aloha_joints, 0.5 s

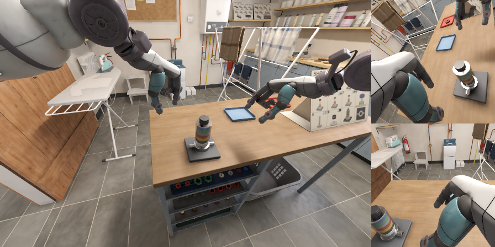R joints 124 85 -78 124 -84 51 -130, 633 -283 1047, -2 57 -82, 100 4 0, 49, tips 22 10 153, 21 105 154, 9 54 93. L joints 141 48 -84 123 86 -70 39, 625 35 1088, 1 1 -100, -75 66 0, 31, tips 22 -22 153, 22 -93 155, 9 -54 93. Torso joints 325. Base. Camera 253 -5 1288, 80 -4 -60, -5 -100 0
[2.456, 0.833, -1.471, 2.154, 1.505, -1.215, 0.678, 0.26, 0.022, -0.022, 0.153, 0.022, -0.093, 0.155, 0.009, -0.054, 0.093, 2.163, 1.482, -1.359, 2.172, -1.459, 0.888, -2.269, 0.41, 0.022, 0.010, 0.153, 0.021, 0.105, 0.154, 0.009, 0.054, 0.093, 0.325, 0.000, 0.000, 0.000]

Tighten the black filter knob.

done
